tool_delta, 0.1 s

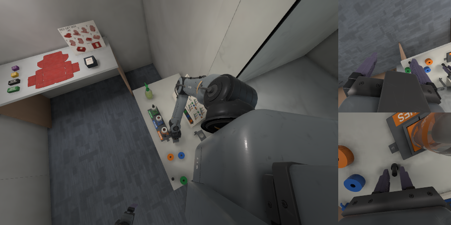R 48 1023 194, 0 100 0, -18 0 98, 30. L -193 757 -264, 0 100 0, 18 0 98, 94. Base. Head -80 66. Camera 1072, 0 91 41, 100 0 0

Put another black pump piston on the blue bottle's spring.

R500500504500500500495 E501500
